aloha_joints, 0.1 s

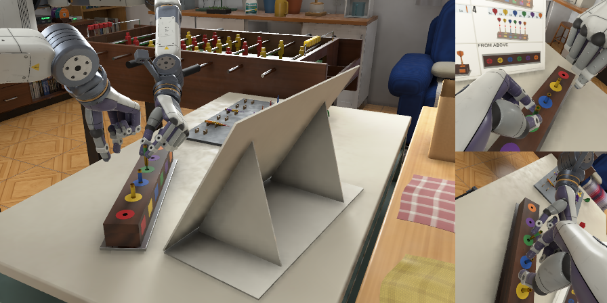R joints 69 80 -80 124 104 -53 -40, 397 -242 134, 0 0 -100, 25 97 0, 10, tips 15 29 124, 15 64 125, 6 43 74, -10 40 66, -22 39 60. L joints 90 16 -123 97 -8 1 154, 441 -149 92, -47 -57 -67, -78 63 0, 0, tips 15 -36 124, 16 -54 126, 7 -44 66, -10 -42 59, -22 -41 54. Torso joints 655. Base. Camera 651 -969 448, -5 92 -40, 100 5 0
[1.573, 0.274, -2.142, 1.691, -0.131, 0.018, 2.688, 0.00, 0.015, -0.036, 0.124, 0.016, -0.054, 0.126, 0.007, -0.044, 0.066, -0.010, -0.042, 0.059, -0.022, -0.041, 0.054, 1.202, 1.390, -1.395, 2.167, 1.809, -0.921, -0.695, 0.10, 0.015, 0.029, 0.124, 0.015, 0.064, 0.125, 0.006, 0.043, 0.074, -0.010, 0.040, 0.066, -0.022, 0.039, 0.060, 0.655, 0.000, 0.000, 0.000]

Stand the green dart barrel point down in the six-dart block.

[1.565, 0.273, -2.141, 1.688, -0.133, 0.015, 2.684, 0.00, 0.015, -0.043, 0.122, 0.017, -0.047, 0.124, 0.007, -0.044, 0.066, -0.010, -0.041, 0.060, -0.021, -0.041, 0.054, 1.202, 1.390, -1.395, 2.168, 1.809, -0.921, -0.694, 0.10, 0.015, 0.029, 0.124, 0.015, 0.064, 0.125, 0.006, 0.043, 0.074, -0.010, 0.041, 0.066, -0.021, 0.039, 0.060, 0.655, 0.000, 0.000, 0.000]
